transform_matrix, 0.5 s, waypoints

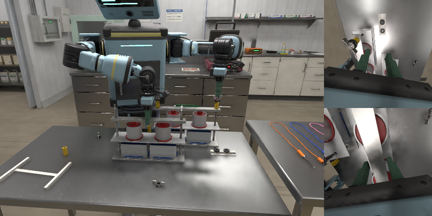R 412 13 192, -1 0 -100, 96 -28 -1, 44. L 431 340 306, 0 0 -100, 84 -54 0, 38. Base. Camera 1306 -106 587, -92 19 -35, 20 98 0
right matrix: 0.277 0.961 -0.011 0.412 0.961 -0.277 0.002 0.013 -0.001 -0.011 -1.000 0.192; gripper: 0.044
left matrix: 0.537 0.843 -0.003 0.431 0.843 -0.537 0.003 0.340 0.001 -0.004 -1.000 0.306; gripper: 0.038
base: 0.000 0.000 0.000

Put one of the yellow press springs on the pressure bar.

right matrix: 0.275 0.962 -0.006 0.415 0.962 -0.275 0.000 0.007 -0.002 -0.006 -1.000 0.226
left matrix: 0.537 0.844 0.006 0.431 0.844 -0.537 0.013 0.340 0.014 -0.002 -1.000 0.307
